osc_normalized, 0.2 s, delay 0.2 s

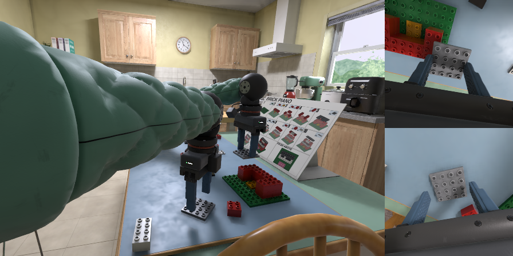R 736 52 47, 0 0 -100, 36 93 0, 72. L 877 267 100, 0 0 -100, -45 89 0, 57. Camera 761 -355 309, -11 97 -22, 99 12 3

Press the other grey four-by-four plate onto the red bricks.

[0.002, 0.006, -0.004, 0.000, 0.000, 0.000, -0.30, 0.010, -0.072, -0.055, 0.002, 0.005, -0.020, 0.15]
